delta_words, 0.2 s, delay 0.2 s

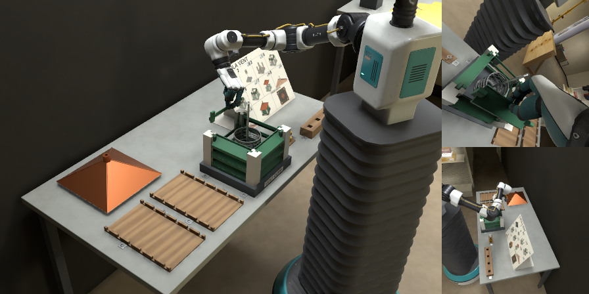R 42 960 1607, -19 97 -17, 75 3 -66, 0, tips 15 39 124, 24 52 125, 6 53 125, -10 43 56, -22 42 51. Base. Camera 1222, 0 58 81, 100 -1 0

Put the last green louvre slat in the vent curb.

R left 1 tipaway 0t502511496i498494498m499494497r500500500l500500500 B487491507
